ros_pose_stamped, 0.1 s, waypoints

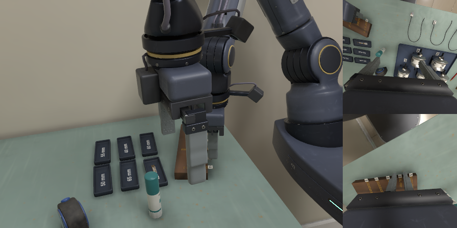R 363 -126 44, 0 0 -100, 43 90 0, 18. L 499 73 213, 0 0 -100, 0 100 0, 110. Camera 591 391 435, -23 -86 -46, -96 29 -7
right_pose: {position: {x: 0.3632, y: -0.1260, z: 0.0443}, orientation: {x: -0.220, y: -0.976, z: 0.000, w: 0.002}}
right_gripper: {position: 0.0178}
left_pose: {position: {x: 0.4985, y: 0.0728, z: 0.2132}, orientation: {x: 0.000, y: -1.000, z: 0.000, w: 0.001}}
left_gripper: {position: 0.1100}

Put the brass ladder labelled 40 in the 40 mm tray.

right_pose: {position: {x: 0.3633, y: -0.1265, z: 0.0334}, orientation: {x: -0.223, y: -0.975, z: 0.001, w: 0.003}}
right_gripper: {position: 0.0173}
left_pose: {position: {x: 0.4985, y: 0.0727, z: 0.2132}, orientation: {x: 0.000, y: -1.000, z: 0.000, w: 0.000}}
